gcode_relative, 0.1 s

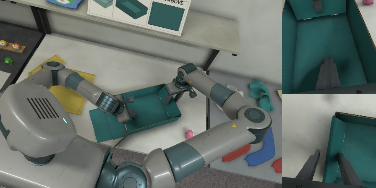R 579 -344 810, 0 1 -100, -60 80 1, 50. L 444 -181 780, 35 -47 -81, -80 -60 0, 0. Base. Camera -39 -209 1745, 54 3 -84, 28 -95 14

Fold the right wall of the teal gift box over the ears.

T1 G91 G1 X0.0 Y0.0 Z0.0 A0.0 B0.1 C0.0 S10.4
